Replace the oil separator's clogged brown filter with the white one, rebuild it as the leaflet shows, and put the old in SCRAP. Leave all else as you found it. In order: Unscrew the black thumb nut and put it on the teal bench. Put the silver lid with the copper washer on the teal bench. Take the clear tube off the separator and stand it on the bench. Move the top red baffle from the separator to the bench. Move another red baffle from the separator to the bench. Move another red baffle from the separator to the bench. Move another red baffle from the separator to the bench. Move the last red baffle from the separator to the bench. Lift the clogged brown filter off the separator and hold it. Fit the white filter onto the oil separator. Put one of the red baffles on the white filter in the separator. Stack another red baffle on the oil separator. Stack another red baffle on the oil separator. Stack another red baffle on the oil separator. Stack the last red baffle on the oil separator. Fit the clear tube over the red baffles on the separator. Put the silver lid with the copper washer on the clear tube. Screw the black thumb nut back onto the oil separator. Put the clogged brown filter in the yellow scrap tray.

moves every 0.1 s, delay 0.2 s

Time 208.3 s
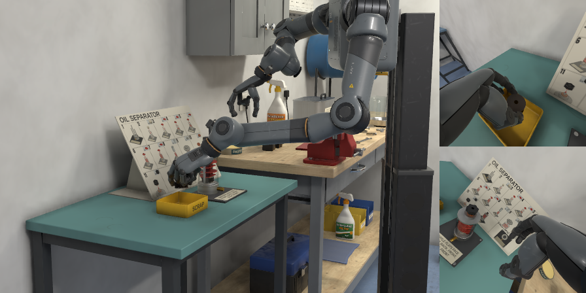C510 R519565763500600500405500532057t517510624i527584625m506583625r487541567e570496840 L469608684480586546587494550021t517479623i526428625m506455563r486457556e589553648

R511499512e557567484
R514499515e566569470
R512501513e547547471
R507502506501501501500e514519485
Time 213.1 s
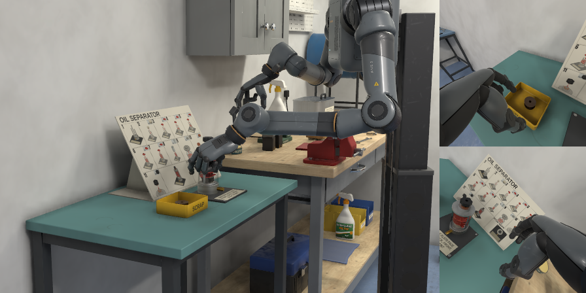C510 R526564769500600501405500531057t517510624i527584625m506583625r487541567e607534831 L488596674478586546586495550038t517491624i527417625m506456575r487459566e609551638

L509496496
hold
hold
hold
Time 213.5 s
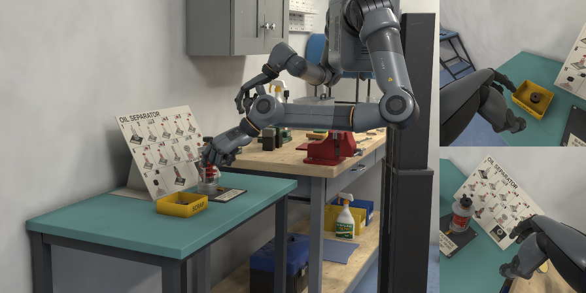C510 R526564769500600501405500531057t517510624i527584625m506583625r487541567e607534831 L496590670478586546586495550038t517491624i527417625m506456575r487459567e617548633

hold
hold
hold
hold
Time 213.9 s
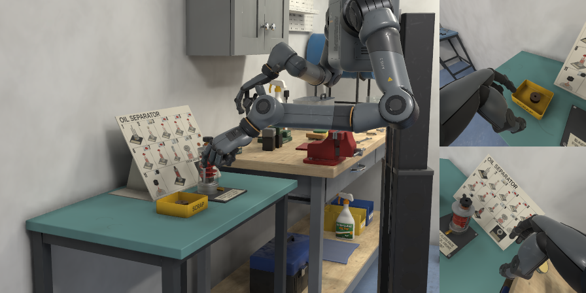C510 R526564769500600501405500531057t517510624i527584625m506583625r487541567e607534831 L496591670479586546586495550038t517491624i527417625m506456575r487459567e617548633

hold
hold
hold
hold
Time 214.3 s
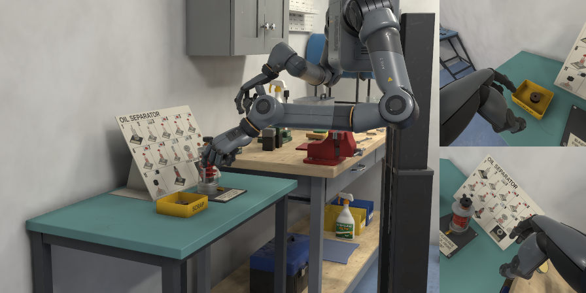C510 R526564769500600501405500531057t517510624i527584625m506583625r487541567e607534831 L496591670479586546586495550038t517491624i527417625m506456575r487459567e617548633

hold
hold
hold
hold
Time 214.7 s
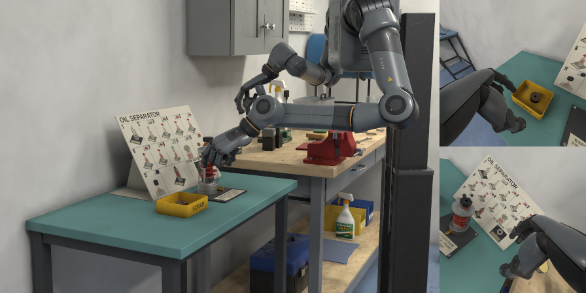C510 R526564769500600501405500531057t517510624i527584625m506583625r487541567e607534831 L496591670479586546586495550038t517491624i527417625m506456575r487459567e617548633

done
